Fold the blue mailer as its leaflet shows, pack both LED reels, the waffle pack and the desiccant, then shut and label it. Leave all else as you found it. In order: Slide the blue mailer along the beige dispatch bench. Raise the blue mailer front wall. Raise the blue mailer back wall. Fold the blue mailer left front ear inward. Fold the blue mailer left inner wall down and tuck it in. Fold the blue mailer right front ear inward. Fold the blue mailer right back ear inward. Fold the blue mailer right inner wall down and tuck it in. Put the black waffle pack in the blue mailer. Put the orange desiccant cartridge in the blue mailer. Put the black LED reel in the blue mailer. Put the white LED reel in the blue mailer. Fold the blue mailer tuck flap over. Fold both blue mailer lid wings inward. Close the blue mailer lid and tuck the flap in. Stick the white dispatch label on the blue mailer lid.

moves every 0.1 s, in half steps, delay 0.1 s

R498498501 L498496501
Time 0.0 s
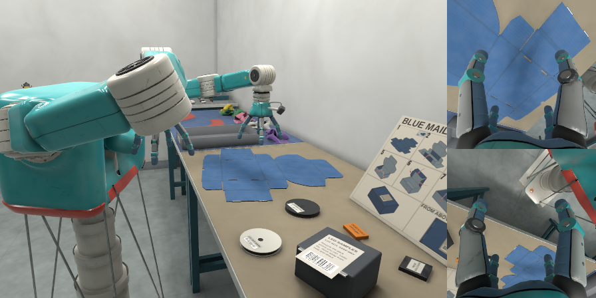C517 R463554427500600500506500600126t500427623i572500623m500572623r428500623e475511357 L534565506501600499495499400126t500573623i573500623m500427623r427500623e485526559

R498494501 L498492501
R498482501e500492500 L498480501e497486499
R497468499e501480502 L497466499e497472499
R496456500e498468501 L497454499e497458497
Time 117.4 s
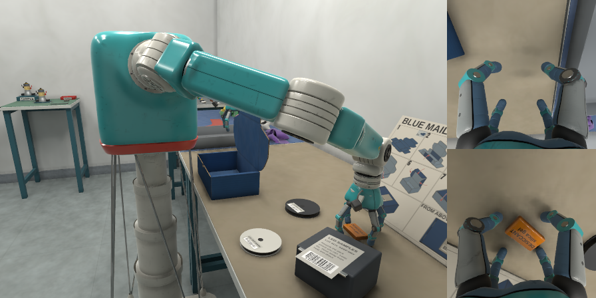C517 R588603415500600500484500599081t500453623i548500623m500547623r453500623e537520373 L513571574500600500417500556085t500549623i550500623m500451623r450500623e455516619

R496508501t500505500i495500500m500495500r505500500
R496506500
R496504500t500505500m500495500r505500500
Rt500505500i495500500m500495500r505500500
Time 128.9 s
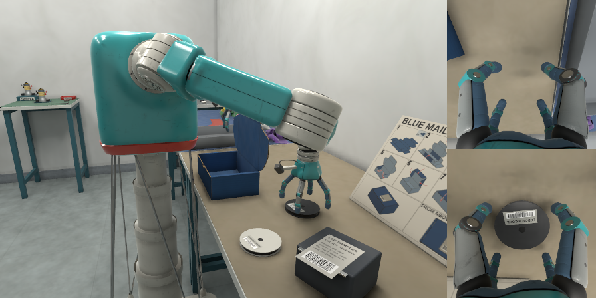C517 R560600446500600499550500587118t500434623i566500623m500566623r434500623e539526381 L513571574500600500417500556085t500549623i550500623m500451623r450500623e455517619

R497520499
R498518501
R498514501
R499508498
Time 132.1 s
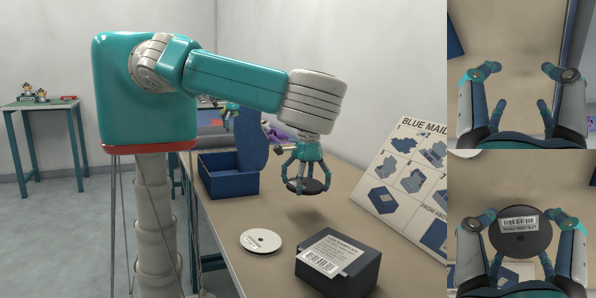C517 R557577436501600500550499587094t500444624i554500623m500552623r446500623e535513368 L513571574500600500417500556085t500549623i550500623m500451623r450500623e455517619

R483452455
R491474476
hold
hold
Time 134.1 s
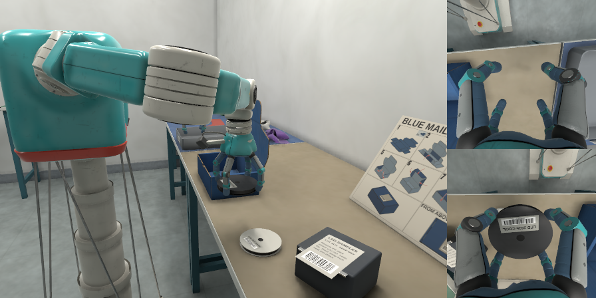C517 R509571417500600500550500587094t500444624i554500623m500552623r446500623e487508349 L467571561501600500417500556085t500549623i550500623m500451623r450500623e410517605

Ri479502499r520502499
Ri479502499r520502499
Ri479502499r521502499
Ri479502499r521502499
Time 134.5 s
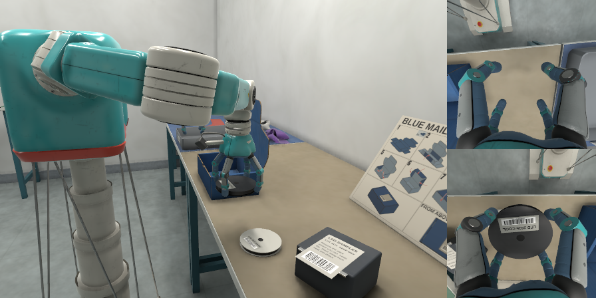C517 R509571417500600500550501587094t500444624i554500623m500552623r446500623e487508349 L467571561500600500417500556085t500549623i550500623m500451623r450500623e410517605

Ri479502499r520502499
Ri479502499r520502499
Ri479502499r520502499
Ri479502499r520502499
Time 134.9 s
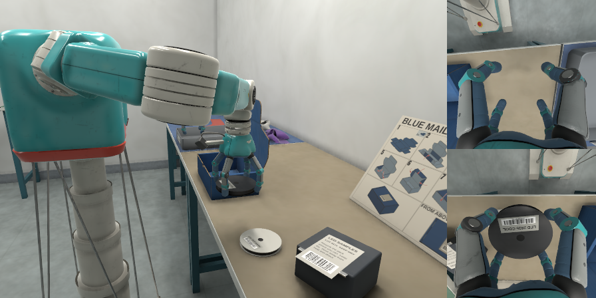C517 R509571417500600500550501587094t500444624i554500623m500552623r446500623e487508349 L467571561500600500417500556085t500549623i550500623m500451623r450500623e410517605

Ri479502499r521502499
R498498518i479502499r521502499
R495500549i479502499r520502499
R493500586i479503499r520503499
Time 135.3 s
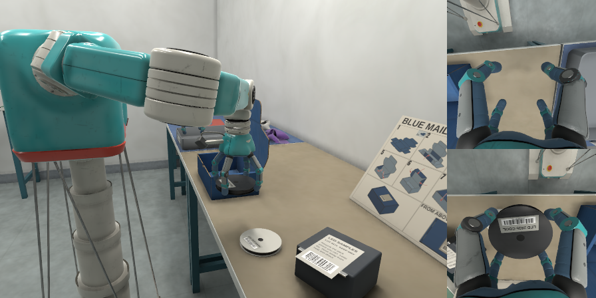C517 R509572422500600500550500587094t500444624i554500623m500552623r446500623e489510353 L467571561500600500417500556085t500549623i550500623m500451623r450500623e410517605

R489500616i479503499r520503499
R488502629i479503499r521503499
R488504634i479503499r521503499
R488502634i479503499r520503499
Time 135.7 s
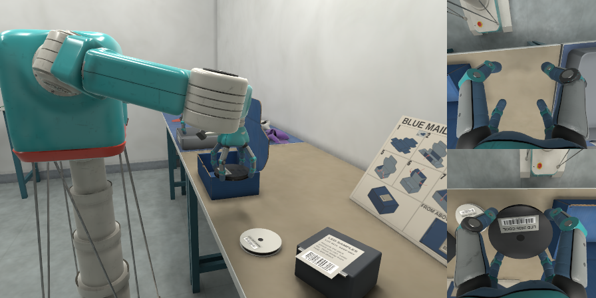C517 R507573448499600499550501587094t500444624i554500623m500552623r447500623e500517377 L467571561500600500417500556085t500549623i550500623m500451623r450500623e410517605

R487502632i479503499r520503499
R487502632i479503499r520503499
R488502634i479503499r520503499e498502634
R488502634501500497500i479503499r520503499e487496632
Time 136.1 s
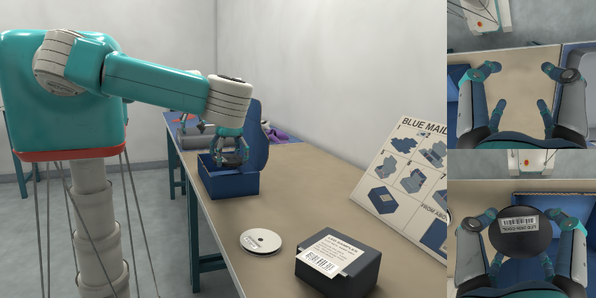C517 R505574477499600499550501587094t500444624i554500623m500552623r446500623e502519406 L467571561500600500417500556085t500549623i550500623m500451623r450500623e410517605

R487502632i479503499r520503499e475496628
R488502618i479503499r520503499e467496618
R491500592i479503499r520503499e467494592
R494500556i479503499r520503499
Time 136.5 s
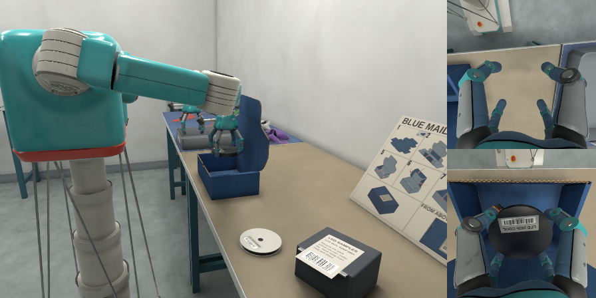C517 R503575502500600499550501587094t500444624i554500623m500552623r446500623e495518431 L467572561500600500417500556085t500549623i550500623m500451623r450500623e410517605

R496498523i479503499r520503499
Ri479503499r520503499
Ri479503499r520503499
Ri479503499r520503499
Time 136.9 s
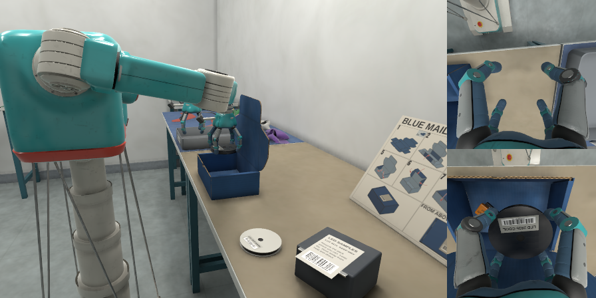C517 R502575505500600500550500587094t500444624i554500623m500552623r446500623e494517434 L467571561500600500417500556085t500549623i550500623m500451623r450500623e410517605

R499510498i479503499m500480499r520503499
R499532498i479503499r520503499
R499556498i479503499r520503499
R499574498i479503499r520503499
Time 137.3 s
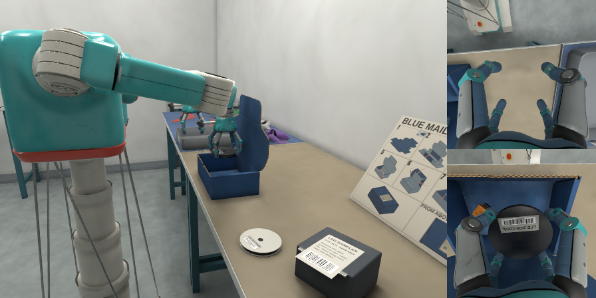C517 R503582505500600500550500587094t500444624i554500623m500552623r446500623e493521434 L467571561500600500417500556085t500549623i550500623m500451623r450500623e410517605

R497584499i479503499r520503499
R497586499i479503499r520503499
R498570501i479503499r520503499
R498542501i479503499r520503499
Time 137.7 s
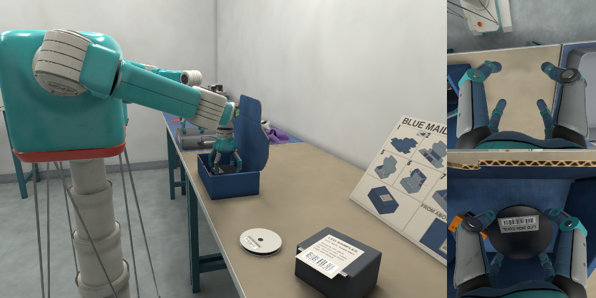C517 R503600505500600500550500587094t500444624i554500623m500552623r446500623e488530436 L467571561500600500417500556085t500549623i550500623m500451623r450500623e410517605

R497518499t500504500i489502500m500490500r510502500
Rt500501500i500500501m500500501r500500501
Rt500498500i502500500m500501500r498500500
R500498500t500497500i503500500m500503500r497500500
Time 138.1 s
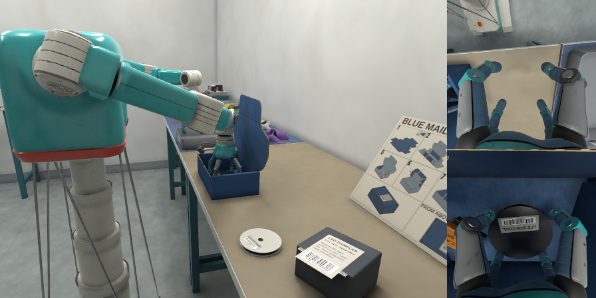C517 R503602505500600500550500587097t500443624i556500623m500553624r445500623e487532437 L467571561500600500417500556085t500549623i550500623m500451623r450500623e410517605

Rt500496500i503500500m500503500r497500500
Rt500496500i505500500m500507500r495500500
Rt500498500i504500500m500508500r496500500
Rt500500499i502500500m500508500
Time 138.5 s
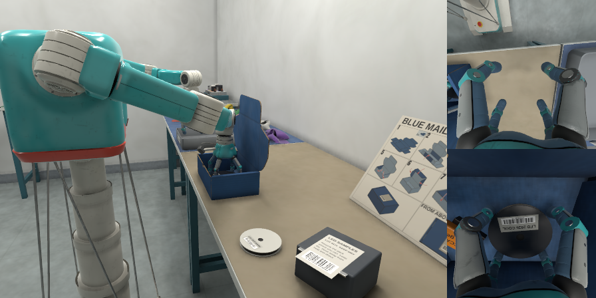C517 R503602505500600500550500587106t500438624i560500623m500558624r441500623e487532437 L467571561500600500417500556085t500549623i550500623m500451623r450500623e410517605

Rm500506499r499500500
Rm500504499
Rm500500499
Rm500498500
Rm500497500
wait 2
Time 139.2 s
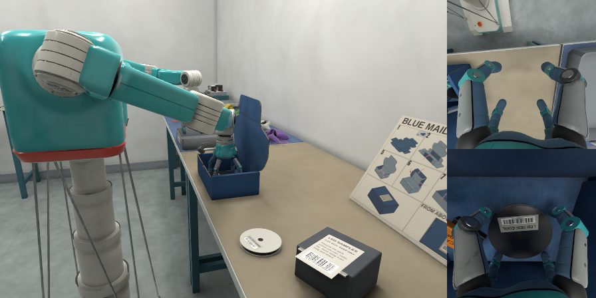C517 R503602505500600500550500587108t500439623i560500623m500561623r440500623e487532437 L467571561500600500417500556085t500549623i550500623m500451623r450500623e410517605

R498464501
R499428498e523464487
R502398493e533446481
R502386484500502500500t500496500i504500500m500504500r496500500
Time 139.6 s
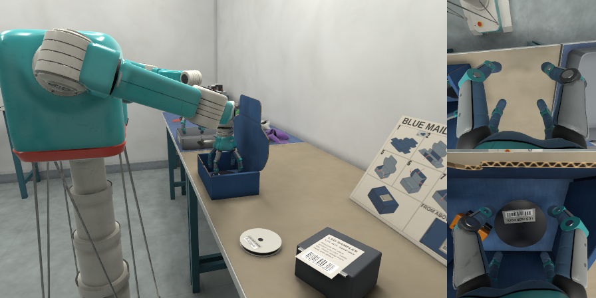C517 R503590505500600500550500587107t500439623i560500623m500560623r440500623e491525434 L467571561500600500417500556085t500549623i550500623m500451623r450500623e410516605

R509398451t500494500i506500500m500506500r494500500
R519424415
R525462389
R526490378
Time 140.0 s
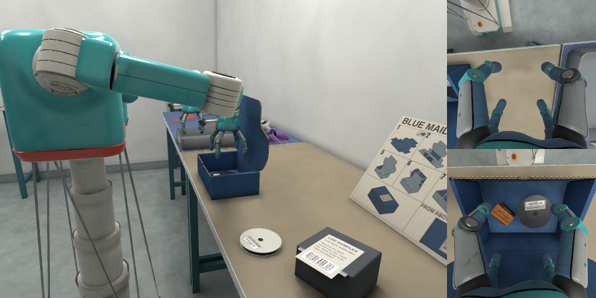C517 R507573489501600500551499586119t500434623i566500623m500566623r434500623e500518417 L467571561500600500417500556085t500549623i550500623m500451623r450500623e410516605

R526504374
R526506374e507496375
R526506374e498490380
R526506374
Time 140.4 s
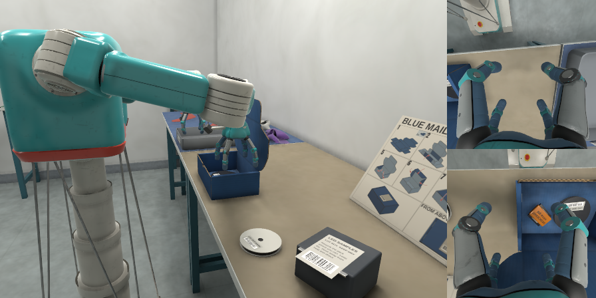C517 R513575462501600500551500586119t500433623i566500623m500566623r434500623e502518390 L467571561500600500417500556085t500549623i550500623m500451623r450500623e410517605

R526506374
R526506374
R527504376501500502500
R526506374
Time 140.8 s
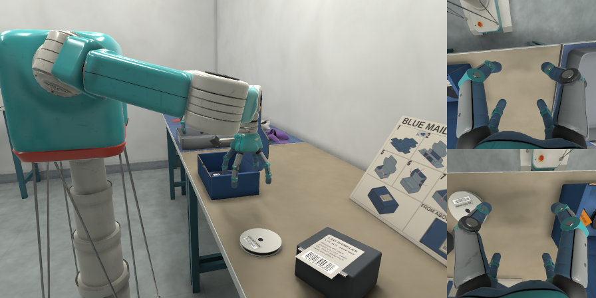C517 R518576438500600500551500586119t500433623i566500623m500566623r434500623e498516372 L467571561500600500417500556085t500549623i550500623m500451623r450500623e410517605

R526508374
R526516378
R522542397
R516570421e472510468
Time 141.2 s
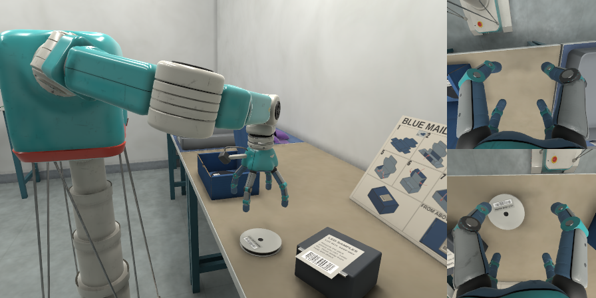C517 R524582409500600501551500586119t500433623i566500623m500566623r434500623e486513350 L467571561500600500417500556085t500549623i550500623m500451623r450500623e410517605

R509576456
R502564484
R498536501
hold
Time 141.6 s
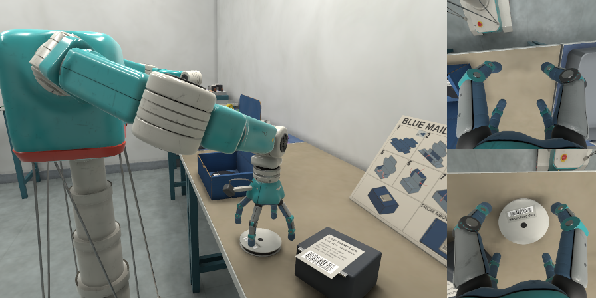C517 R525595404500600500551500586119t500433623i566500623m500566623r434500623e485517349 L467571561500600500417500556085t500549623i550500623m500451623r450500623e410517605

hold
hold
hold
R498500501
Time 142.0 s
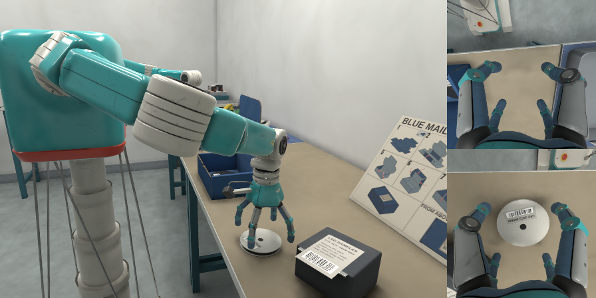C517 R525595404500600500551500586119t500433623i566500623m500566623r434500623e485518349 L467571561500600500417500556085t500549623i550500623m500451623r450500623e410517605

R496514500
R496528500
R496530500
R496526500
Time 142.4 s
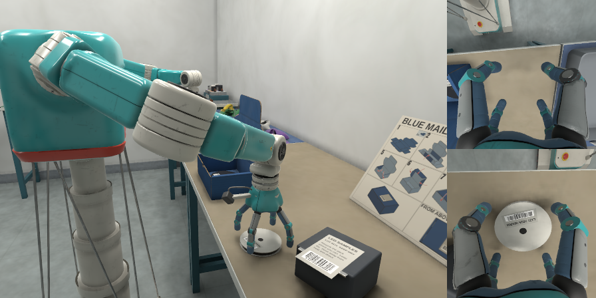C517 R525600404500600500551500586119t500433623i566500623m500566623r434500623e485520350 L467571561500600500417500556085t500549623i550500623m500451623r450500623e410517605

R497520499
R500516500
R500512500
Rt500507500i495500500m500495500r505500500
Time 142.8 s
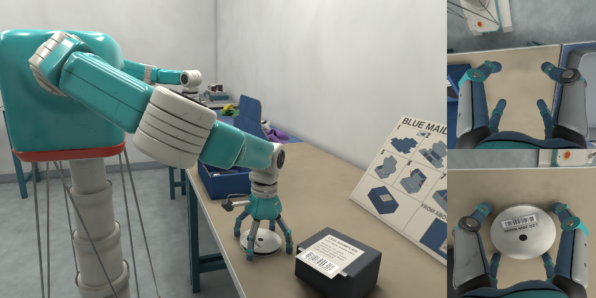C517 R525603404501600500551499586119t500433623i567500623m500566623r433500623e485522351 L467571561500600500417500556085t500549623i550500623m500451623r450500623e410516605

R497506499t500508500m500494500
R497504499i494500500r506500500
Rt500504501i493500501m500493501r507500501
R497502499i493500501m500492501r507500501
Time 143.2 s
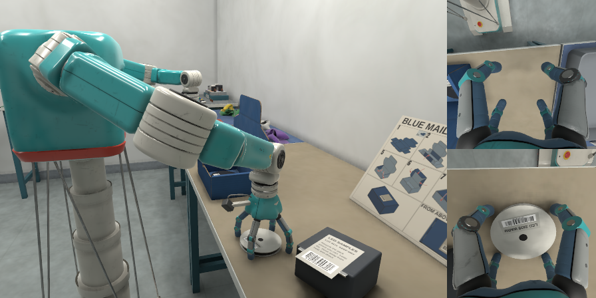C517 R525603404500600500551500586111t500438622i563500622m500563622r436500622e485522351 L467571561500600500417500556085t500549623i550500623m500451623r450500623e410517605

Rt500502501i493500501r507500501
Rt500498501m500493501r507500501
Rt500497500i494500500m500493500
R496504500498500501500i494500500r507500500
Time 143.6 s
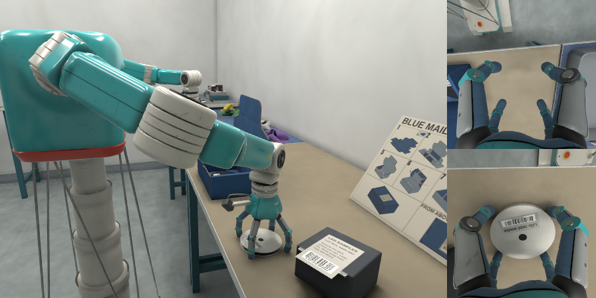C517 R525603404500600500551499586106t500438623i559500623m500558623r440500623e485522351 L467571561500600500417500556085t500549623i550500623m500451623r450500623e410517605

Ri494500500m500494500
Ri494500501m500493501r506500501
Ri493500501m500493501r507500501
R497502497
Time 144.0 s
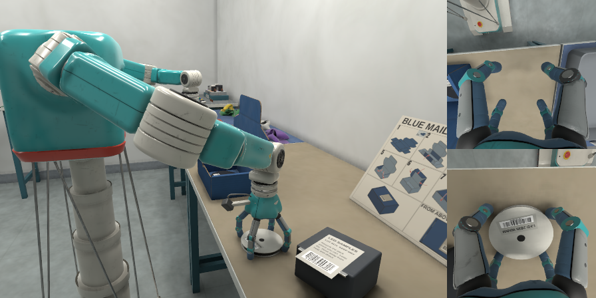C517 R525603404501600500551500586104t500436623i556500623m500554623r444500623e485522351 L467571561500600500417500556085t500549623i550500623m500451623r450500623e410517605

Rm500494500
Rt500507501i494500501m500494501
Rt500513501i487500500m500487500r513500500
Rt500517500i480500499m500480499r520500499
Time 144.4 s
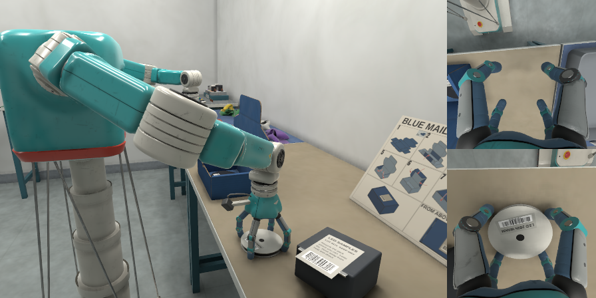C517 R525603404500600500551500586097t500442624i554500623m500552623r445500623e485522351 L467571561500600500417500556085t500549623i550500623m500451623r450500623e410517605

Rt500513500i479500499r520500499
Rt500510500r520500499
hold
hold
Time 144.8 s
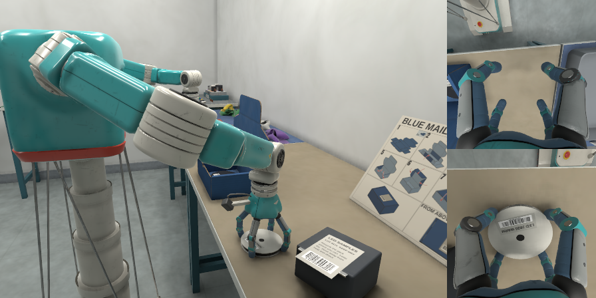C517 R525603404501600500551500586094t500444623i553500623m500551623r446500623e485522351 L467571561500600500417500556085t500549623i550500623m500451623r450500623e410517605

hold
R499468498
R497436503
R491414538
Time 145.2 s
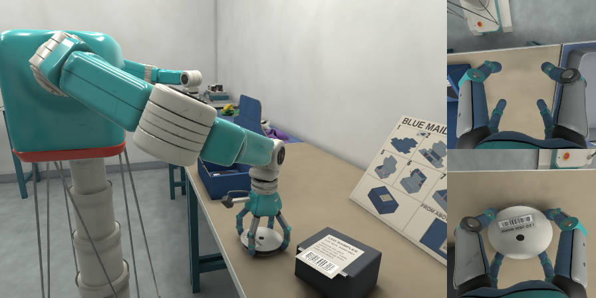C517 R525597404500600500551500586094t500444623i553500623m500551623r446500623e485519349 L467571561500600500417500556085t500549623i550500623m500451623r450500623e410517605

R478416575
R473434607
R470460621
R468472628
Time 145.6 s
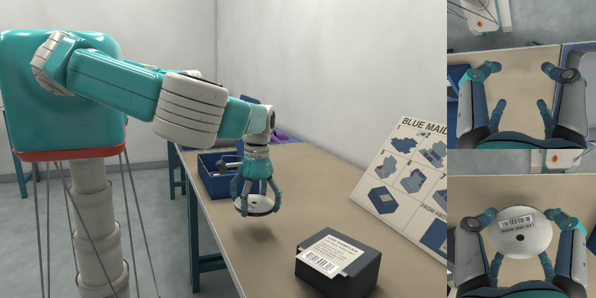C517 R520584425500600500551500586094t500444623i553500623m500551623r446500623e492518359 L467571561500600500417500556085t500549623i550500623m500451623r450500623e410517605

R467474629e543510595
R467474629
R468472628
R468474626502500499500
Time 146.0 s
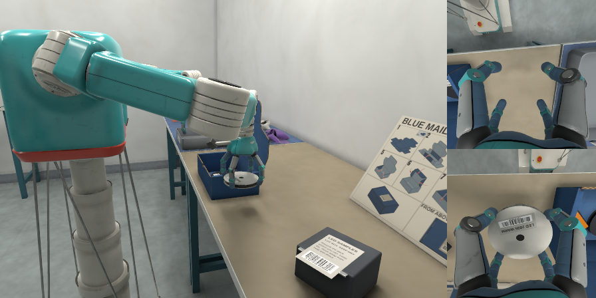C517 R513579453500600499551501586094t500444623i553500623m500551623r446500623e500520382 L467571561500600500417500556085t500549623i550500623m500451623r450500623e410517605

R468474626
R468478628
R472484631
R474492631i480501500r520501500
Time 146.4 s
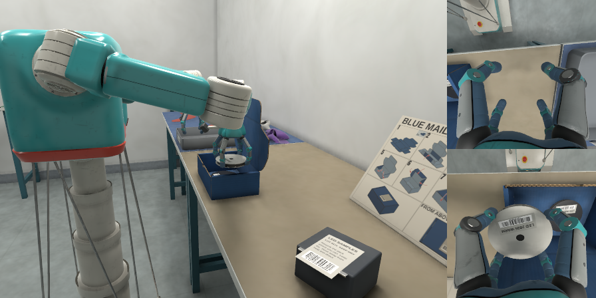C517 R507575477500600500551500586094t500444623i553500623m500551623r446500623e502520402 L467571561500600500417500556085t500549623i550500623m500451623r450500623e410517605

R476498625i480501500r520501500
R481500604i480501499r520501499
R486500574i480501499r520501499
R491498538i480501499r520501499
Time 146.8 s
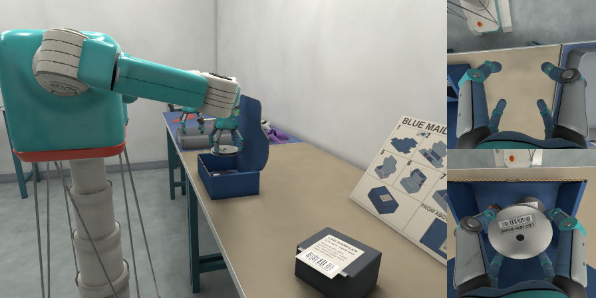C517 R503575503500600500551500586094t500444623i553500623m500551623r446500623e495519431 L467571561500600500417500556085t500549623i550500623m500451623r450500623e410517605

R496496512i480501499r520501499
Ri480502499r520502499
R499498498t500511501i480502499r520502499
R499502498i480502499r520502499
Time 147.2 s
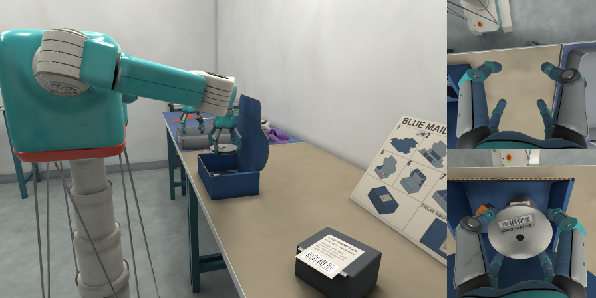C517 R502575505500600500551500586094t500444623i553500623m500551623r446500623e494519433 L467571561500600500417500556085t500549623i550500623m500451623r450500623e410517605

R500518500i480502499r520502499
R500536500i480502499r520502499e494512502
R498556501i480502499r520502499
R498570501i480502499r520502499
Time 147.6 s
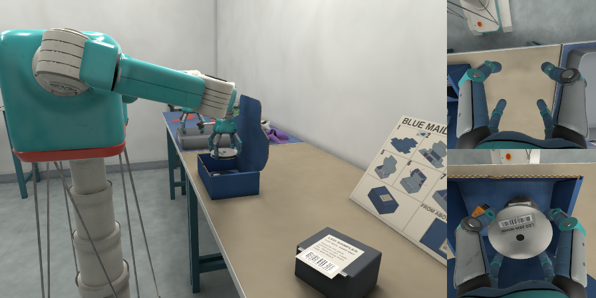C517 R503583505500600500551500586094t500444624i553500623m500551623r446500623e493522434 L467571561500600500417500556085t500549623i550500623m500451623r450500623e410516605

R498576501i480502499r520502499
R500572500i480502499r520502499
R497552499i480502499r520502499
R497526499t500508501i485502500m500486500r515502500
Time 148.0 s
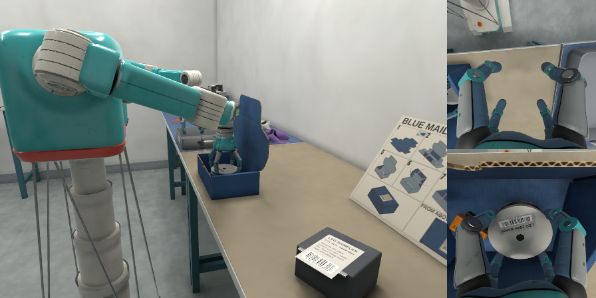C517 R503598505500600500551500586094t500444624i553500623m500551623r446500623e488530436 L467571561500600500417500556085t500549623i550500623m500451623r450500623e410517605

R498508501500500500500t500503500i495501500m500495500r505501500
Rt500499500i501500500m500501500r499500500
Rt500498500i502500500m500502500r498500500
Rt500497500i503500500m500503500r497500500
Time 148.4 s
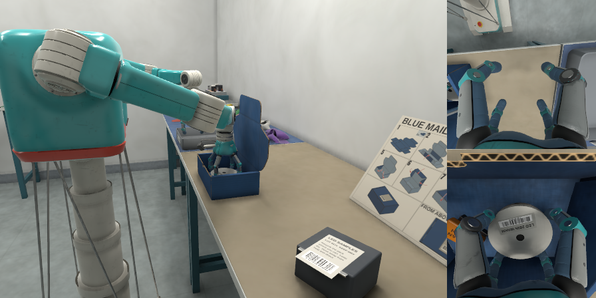C517 R503599505500600500551500586097t500442624i555500623m500553623r444500623e488530436 L467571561500600500417500556085t500549623i550500623m500451623r450500623e410517605

Rt500496500i504500500m500504500r496500500
Rt500497500i505500500m500507500r496500500
Rt500499499i503500500
hold
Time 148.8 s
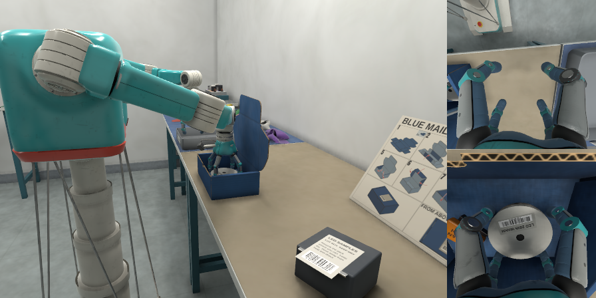C517 R503599505500600500551500586106t500438624i559500623m500558623r441500623e488530436 L467571561500600500417500556085t500549623i550500623m500451623r450500623e410517605

Rt500501500
Rt500501500
hold
hold
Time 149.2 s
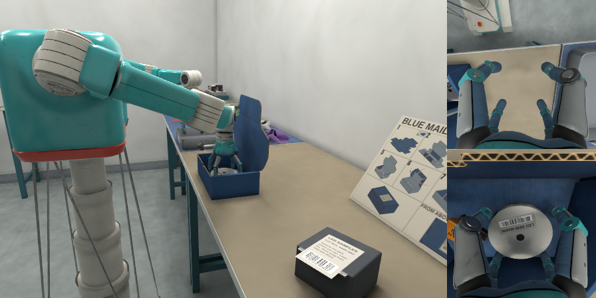C517 R503599505500600500551500586107t500439623i560500623m500560623r440500623e488530436 L467571561500600500417500556085t500549623i550500623m500451623r450500623e410517605

R499464498 L507500467497498499500t500496500i496500500m500504500r504500500
R499428498 L516504431496498500500t500488500i488500500m500512500r512500500
R500394496502498499500e531448481 L524508396493498498500m500512500r512500500
R502376489503494497500t500504500i496500500m500496500r504500500e537436468 L530510379493496498500t500488500i488500500m500512500r512500500
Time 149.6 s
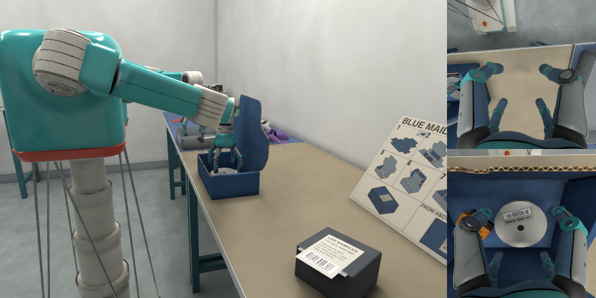C517 R503590505500600500550500586107t500440623i560500623m500560623r440500623e490527435 L470572551500600498416502555073t500543623i544500623m500457623r456500623e415519603

R504372473510486492500t500512500i488500500m500488500r512500500 L532512372492496497500t500488500i488500500m500512500r512500500
R506374455516478487500m500488500r512500500 L532512367492496497500t500489500i488500500m500512500r512500500
R510380438522470481500t500509500i489500500m500488500r512500500 L530510368490496497500t500491498i487500497m500513497r513500497
R512384431527464476500t500505500i488500500m500488500r512500500 L528510373490496497500t500497500i497500500m500503500r503500500
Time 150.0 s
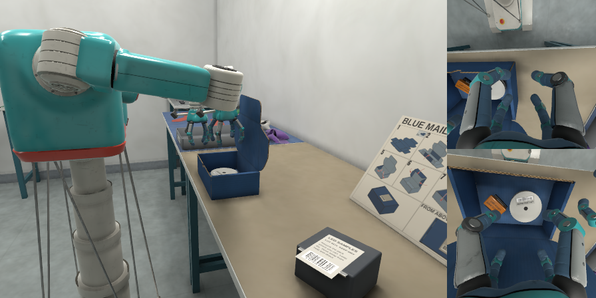C517 R505560496509599513536485592084t500451623i549500623m500549623r451500623e501512417 L478576520502600491415507552042t500528623i528500623m500472623r471500623e436531585

R512388427529460476500t500503500i488500500m500488500r512500500 L522508397493496498500t500494498i492500497m500508497r508500497
R511392425529460476500t500504500i488500500m500488500r512500500 L515506428496496500500t500484494i480500491m500520491r520500491
R511390425531460475500t500507500i488500500m500488500r512500500 L508500460t500497499i495500499m500505499r505500499
R512394427529460476500t500511500i488500500m500488500r512500500 L501498487499500498500t500505502i506500503m500494503r495500503
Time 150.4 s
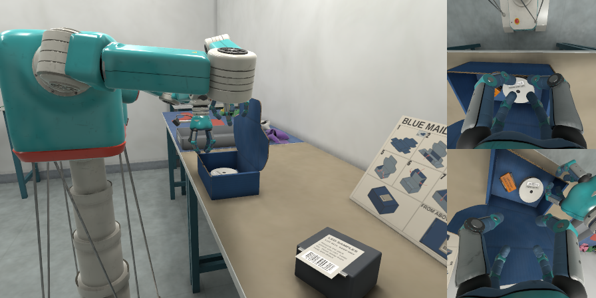C517 R508536481519590539503460592066t500456623i536500623m500536623r465500623e504505390 L482578503503599487413509549017t500517619i515500618m500486618r485500618e445534573

R519398433531458475500t500512500i489500500m500489500r511500500
R524414446531454475500t500512500i494500500m500495500r505500500 Li508500503r492500503
R531442469530450478500t500512500i496500500m500496500r504500500
R538472494529448480500t500504499i493500498m500494498r506500498
